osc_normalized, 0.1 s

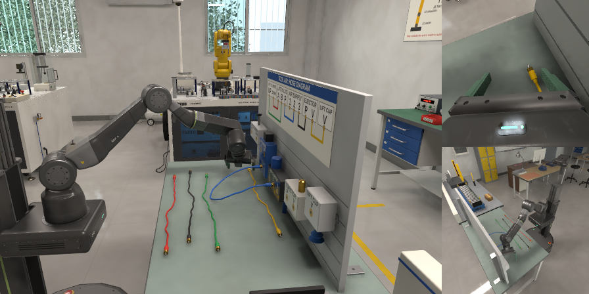R 768 299 22, 20 62 -76, 95 -31 0, 110. Base. Camera 546 -1083 570, 9 95 -31, 100 -9 0

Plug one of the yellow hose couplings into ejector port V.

[0.000, -0.002, -0.008, 0.000, 0.000, 0.000, -0.27, 0.000, 0.000, 0.000]
